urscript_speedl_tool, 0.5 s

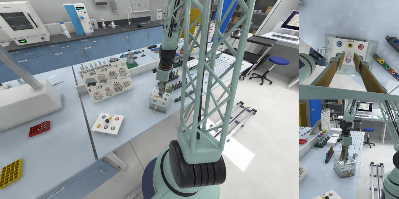R 104 589 608, 0 100 0, 40 0 92, 40. Base. Head -33 48. Camera 727, 0 74 67, 100 0 0

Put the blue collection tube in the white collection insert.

speedl(in_tool([0.000, 0.001, -0.039, 0.00, 0.00, 0.00]), a=5)
rq_move(197)
set_base([0.000, 0.000, 0.000])
set_head([0.00, 0.00])
